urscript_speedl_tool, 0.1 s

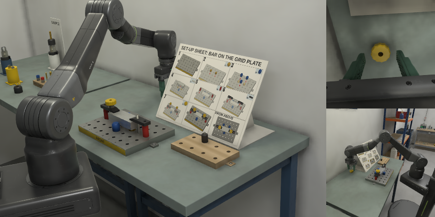R -17 640 1787, 0 100 0, -74 0 -67, 60. Camera 1547, -3 37 93, 100 7 0

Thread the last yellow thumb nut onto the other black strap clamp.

speedl(in_tool([0.003, 0.001, 0.063, 0.00, 0.00, 0.00]), a=5)
rq_move(116)
